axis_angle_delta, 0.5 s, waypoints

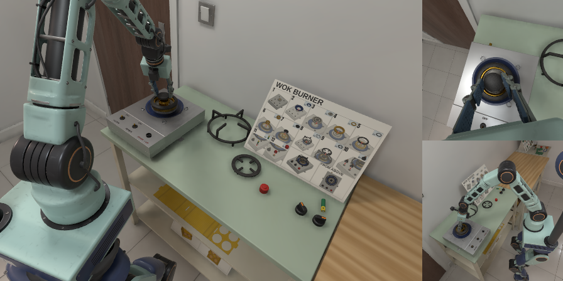R 606 63 158, 34 6 -94, 17 -99 0, 48. Base. Camera -206 -373 739, 71 18 -68, 32 -95 7

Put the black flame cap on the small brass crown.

position: -0.1 0.0 -0.4; rotation: 0.64 -0.66 0.41 0.3; gripper: 3.9
base: 0.0 0.0 0.0
